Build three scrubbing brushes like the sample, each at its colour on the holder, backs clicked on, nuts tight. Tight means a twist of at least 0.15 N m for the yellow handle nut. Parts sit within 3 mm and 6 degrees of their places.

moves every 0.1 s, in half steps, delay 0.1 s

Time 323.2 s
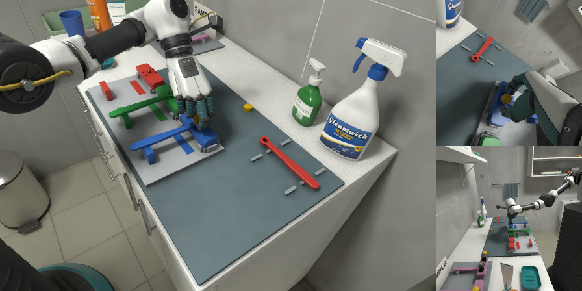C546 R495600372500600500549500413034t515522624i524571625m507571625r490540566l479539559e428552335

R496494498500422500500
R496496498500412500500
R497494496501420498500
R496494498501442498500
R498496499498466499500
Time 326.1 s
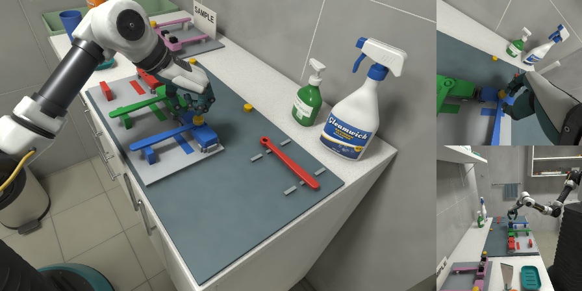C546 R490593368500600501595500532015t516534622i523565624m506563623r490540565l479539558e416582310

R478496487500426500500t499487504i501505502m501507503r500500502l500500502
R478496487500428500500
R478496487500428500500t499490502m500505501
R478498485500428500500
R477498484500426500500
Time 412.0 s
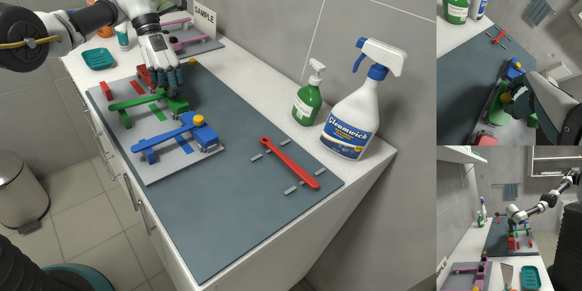C546 R476601400500600499553500415020t512530624i523568625m506563624r490541560l478540555e421547353

R497496496t502493500i500502500m500508501r500500503
Rr500500503
Rm500502501l500500502
Rm500500501r500500502
R496494498t501500501l500500502
Ri501500500r500500502
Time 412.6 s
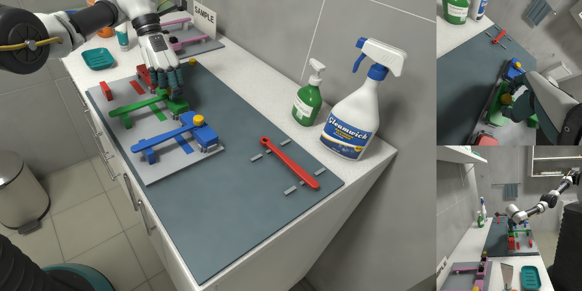C546 R476601399500600500553500415034t514523624i523571625m506571625r490541564l478540558e421548352

R498490499500498500500
R498488499500482500500r500499501l501499501
R499484497500464500500r500499501
R495490496502442501500
R497492496502424501500
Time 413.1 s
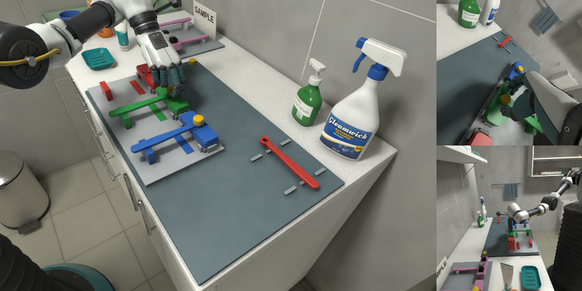C546 R476599400500600500567500426033t515523625i524571625m506571626r490540566l479539559e419553350

R497496496500410500500
R496494498501402498500
R496494498501410498500
R496494498501432498500
R498496499500458500500
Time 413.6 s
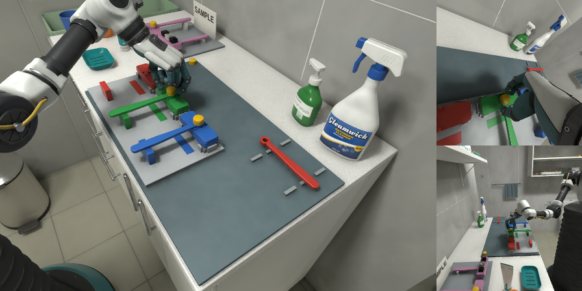C546 R476599399500600500600500494033t515523625i524571625m506571626r490540566l479539559e413574335

hold
R498496499
hold
hold
R496496498
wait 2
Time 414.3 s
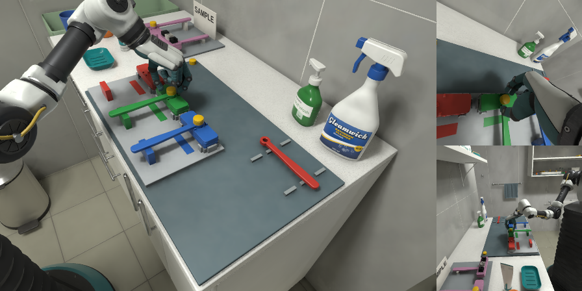C546 R476599399500600500600500507033t515523625i524571625m506571626r490540566l479539559e413576332

R498490499
R498482499
R498478499
R496480498
R496486498
hold
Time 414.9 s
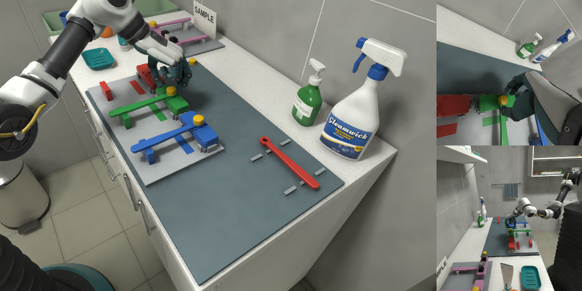C546 R476596399500600500600500507033t515523625i524571625m506571626r490540566l479539559e413576332

hold
hold
R509488491501496498500t500504499i500498500m500498499
R526482479503494499500t500509498i499496499m500496498r500500499l500500499
R553484461506488501500t500503500i499499500m500498500r499500500l500500501
R577492444508484502500t500506499i499497500m500497500r500500499l500500499
